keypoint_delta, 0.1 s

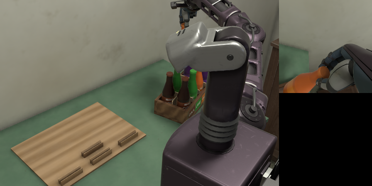R 176 590 1271, 4 100 7, -12 -6 99, 15, tips 12 24 104, 20 52 106, 5 52 105, -9 36 47, -18 35 43. Base. Camera 915, 1 58 82, 100 -1 0

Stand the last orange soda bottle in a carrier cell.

R509544502498499515503501485t504522492i497486495m500493497r500499501l500500500 B500500500
